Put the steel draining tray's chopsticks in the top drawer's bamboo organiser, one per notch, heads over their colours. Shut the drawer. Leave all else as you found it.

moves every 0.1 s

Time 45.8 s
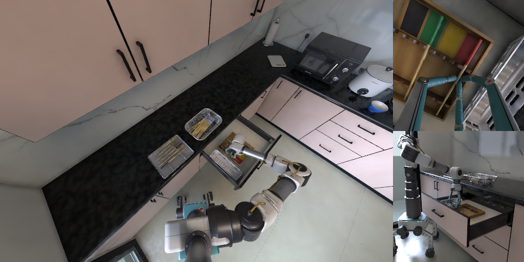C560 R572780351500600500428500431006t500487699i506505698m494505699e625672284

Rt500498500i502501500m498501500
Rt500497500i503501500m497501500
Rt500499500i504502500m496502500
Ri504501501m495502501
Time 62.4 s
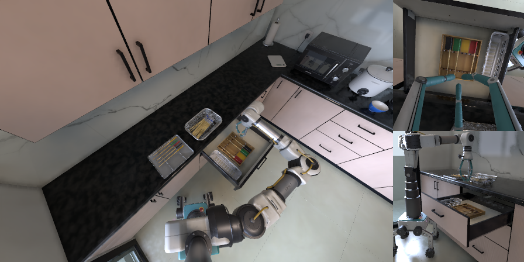C560 R580718371500600500407500463020t500483700i514508699m486508700e624655290

R439474481499518500500
R436481481500518500500e487495517
R434489480500518500500e484496520
R433493480500519501500e482498522
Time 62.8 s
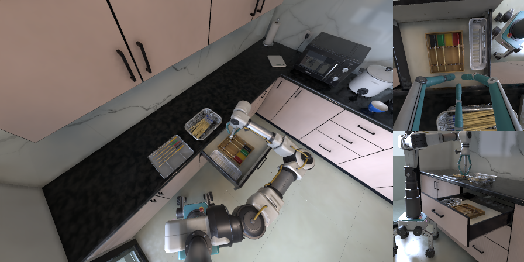C560 R558712365501600500401501484020t500483700i514508699m486508700e619653297

R433497479500519501500e480500523
R433498479500518501500
R433498480500518500500
R433498480500518500500
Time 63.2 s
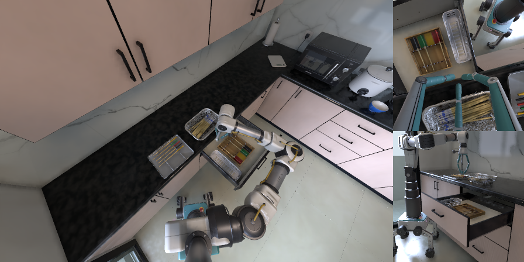C560 R535712358501600500400501506020t500483700i514508699m486508700e611653306

R433499480500518501500
R434499479500518501500e464499527
R434499479500518501500
R434499480500519500500
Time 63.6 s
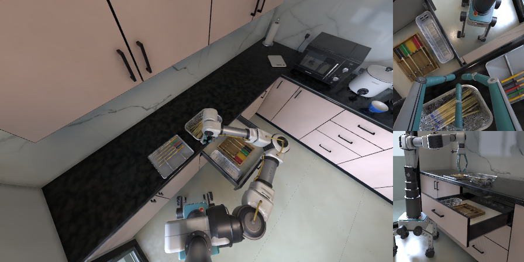C560 R512712352500600500404500528020t500483700i514508699m486508700e598653316

R433499480500519500500
R433499480500518501500
R433499479500518501500e450498521
R434499479500518501500e447497519
